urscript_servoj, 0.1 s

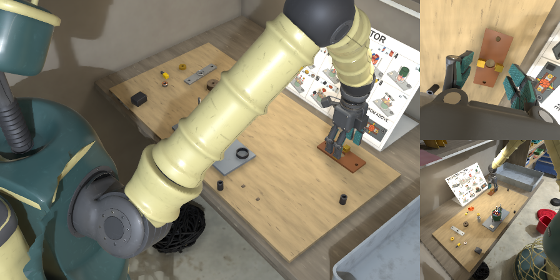R joints 147 27 -11 105 -26 -39 -70, 678 -503 61, 0 0 -100, 91 -41 0, 74. Torso joints 592. Base. Camera -371 -651 1068, 62 35 -70, 46 -89 -3
servoj([2.5614, 0.4690, -0.1845, 1.8271, -0.4539, -0.6815, -1.2162])
rq_move(87)
set_torso([0.592])
set_base([0.000, 0.000, 0.0000])

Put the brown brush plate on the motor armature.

servoj([2.5326, 0.4731, -0.1828, 1.8292, -0.4595, -0.6497, -1.2124])
set_base([0.000, 0.000, -0.0002])
